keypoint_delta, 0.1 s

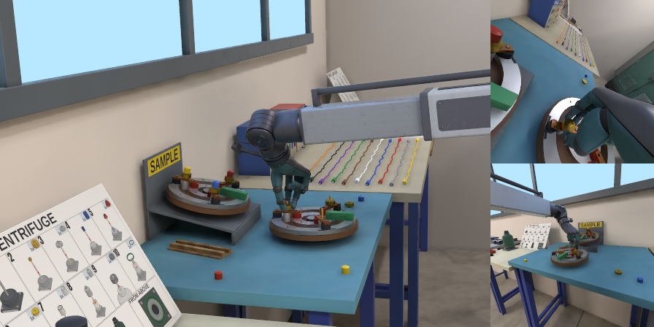R 81 446 1604, -1 100 0, 60 1 80, 16, tips 14 32 122, 24 63 123, 7 62 123, -7 29 64, -17 31 57. Base. Camera 1369, -1 21 98, 100 4 0

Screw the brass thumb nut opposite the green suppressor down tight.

R498500501505500518499499481t506519493i498491497m499492497r500500498l500499501 B500500500
